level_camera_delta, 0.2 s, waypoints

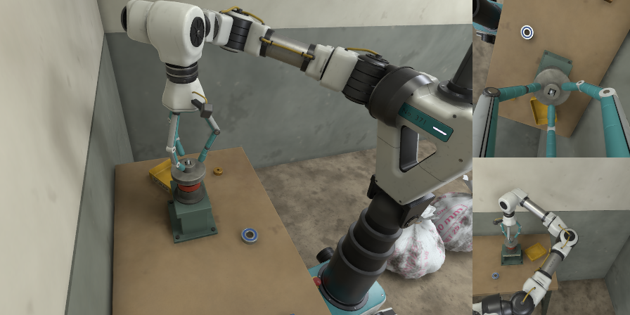R -89 427 508, 0 100 1, -99 0 -16, 45, tips 0 -29 200, 25 14 199, -25 15 200. Camera 648, 4 63 77, 100 -6 0

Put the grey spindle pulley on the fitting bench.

R499517499499500500486t500508500i494496500m507496500
